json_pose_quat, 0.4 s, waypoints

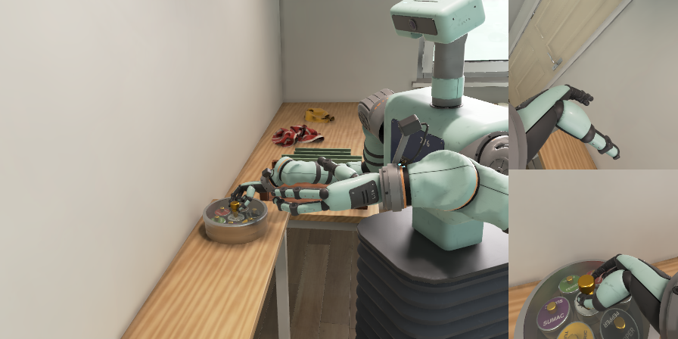R 380 -474 78, 69 28 -66, 38 -92 1, 19, tips 15 19 104, 14 63 105, 5 37 55. L 462 249 471, 40 -92 -1, -89 -39 23, 81, tips 13 10 103, 18 -89 104, 3 -89 105. Base. Camera 714 838 746, -27 -89 -37, -95 31 -6
{"right": {"position": [0.380, -0.474, 0.078], "rotation": [0.075, -0.894, -0.180, -0.404], "gripper": 0.019, "thumb": [0.015, 0.019, 0.104], "index": [0.014, 0.063, 0.105], "middle": [0.005, 0.037, 0.055]}, "left": {"position": [0.462, 0.249, 0.471], "rotation": [0.452, 0.635, -0.317, 0.540], "gripper": 0.081, "thumb": [0.013, 0.010, 0.103], "index": [0.018, -0.089, 0.104], "middle": [0.003, -0.089, 0.105]}, "base": [0.000, 0.000, 0.000]}

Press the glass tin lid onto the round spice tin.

{"right": {"position": [0.381, -0.474, 0.086], "rotation": [0.079, -0.894, -0.180, -0.402], "gripper": 0.000, "thumb": [0.013, 0.026, 0.103], "index": [0.013, 0.056, 0.104], "middle": [0.005, 0.038, 0.053]}, "left": {"position": [0.461, 0.249, 0.471]}}
